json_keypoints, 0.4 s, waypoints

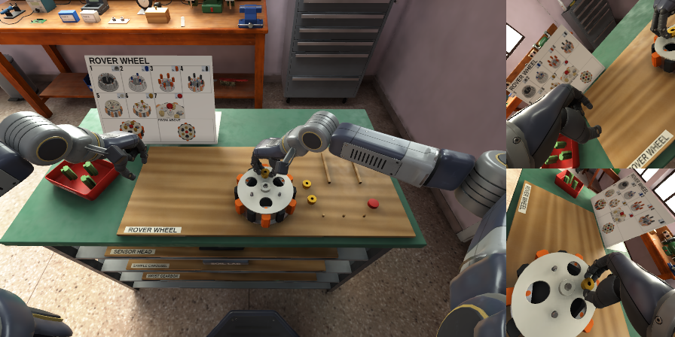R 518 -36 95, 0 -1 -100, 56 83 -1, 18, tips 12 31 124, 24 64 125, 6 64 125, -10 40 62, -21 39 56. L 474 295 174, 0 0 -100, -96 26 0, 23, tips 15 -20 125, 15 -73 126, 7 -44 74, -10 -40 66, -21 -39 60. Base. Head 0 52. Camera 108 1 639, 61 0 -79, 0 -100 0
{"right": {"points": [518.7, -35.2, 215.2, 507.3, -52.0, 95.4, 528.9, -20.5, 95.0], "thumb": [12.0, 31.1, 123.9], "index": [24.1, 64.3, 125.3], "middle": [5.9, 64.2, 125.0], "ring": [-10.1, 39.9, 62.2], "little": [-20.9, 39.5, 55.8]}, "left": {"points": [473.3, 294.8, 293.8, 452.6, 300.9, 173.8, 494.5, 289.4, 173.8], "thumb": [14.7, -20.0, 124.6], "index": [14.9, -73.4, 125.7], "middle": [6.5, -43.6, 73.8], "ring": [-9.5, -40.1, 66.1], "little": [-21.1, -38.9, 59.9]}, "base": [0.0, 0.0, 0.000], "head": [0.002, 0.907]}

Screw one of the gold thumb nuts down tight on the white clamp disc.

{"right": {"points": [519.7, -34.9, 215.6, 507.5, -39.1, 95.7, 528.9, -31.9, 95.4], "thumb": [17.6, 43.1, 120.9], "index": [22.8, 58.2, 123.7], "middle": [5.9, 57.9, 122.8], "ring": [-10.0, 40.8, 57.8], "little": [-20.9, 39.6, 52.6]}, "left": {"points": [474.3, 295.2, 293.5, 453.5, 301.2, 173.5, 495.2, 289.8, 173.5], "thumb": [14.9, -20.1, 124.6], "index": [14.5, -73.2, 125.8], "middle": [6.4, -42.9, 73.7], "ring": [-9.6, -40.1, 65.7], "little": [-20.6, -38.9, 60.0]}, "base": [0.0, -0.1, 0.000], "head": [0.003, 0.907]}
